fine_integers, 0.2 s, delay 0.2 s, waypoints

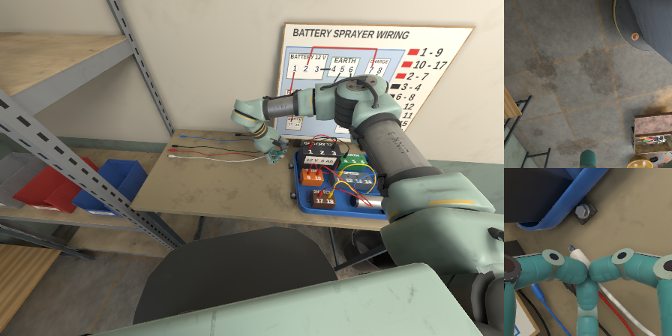R 536 -195 52, 0 -53 -85, -1 85 -53, 4, tips 0 -10 131, 9 5 132, -9 5 132. L 220 384 325, 0 0 -100, 0 -100 0, 142, tips 0 82 147, 71 -41 147, -71 -41 147. Base. Head -10 50. Camera 101 -11 530, 63 -11 -77, -17 -99 0
53643,-19490,5174,-143,30200,-8620,398,0,-967,13085,882,478,13196,-914,471,13195,22008,38408,32535,31410,6,-38,14210,0,8198,14658,7107,-4105,14654,-7107,-4105,14654,0,0,0,-1731,8743

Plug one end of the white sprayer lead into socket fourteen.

53626,-19518,10374,-122,30654,-6618,0,0,-859,13036,517,417,12930,-601,320,12934,22001,38417,32532,31427,6,-35,14210,0,8202,14656,7109,-4106,14652,-7108,-4106,14653,48,-39,4,-1732,8741
